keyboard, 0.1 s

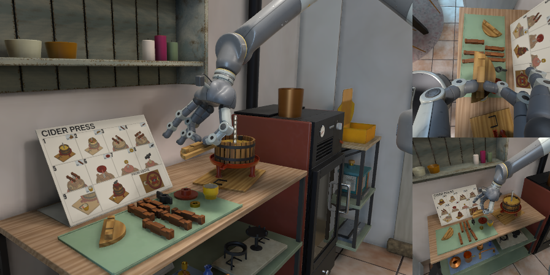R -13 197 879, -33 88 -34, -76 -3 65, 8, tips 0 -18 159, 30 101 173, 0 14 161, -30 101 173. Camera 381, 0 20 98, 100 0 0

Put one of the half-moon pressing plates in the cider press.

> d12 r8 w18 k1 q1 x8 thumb 0 1 -1 index 0 -1 1 middle 0 -2 -1 ring 0 -1 1
